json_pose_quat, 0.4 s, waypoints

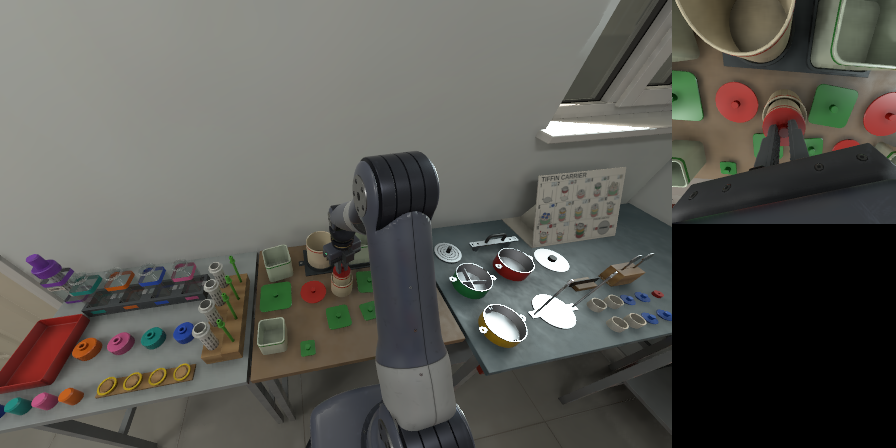R 516 38 118, -1 0 -100, 37 -93 0, 15. Base. Camera 24 140 769, 73 -12 -67, -16 -99 0
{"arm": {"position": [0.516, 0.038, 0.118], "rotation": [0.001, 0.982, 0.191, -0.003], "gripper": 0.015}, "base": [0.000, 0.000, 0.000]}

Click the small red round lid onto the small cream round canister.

{"arm": {"position": [0.515, 0.038, 0.077], "gripper": 0.010}}
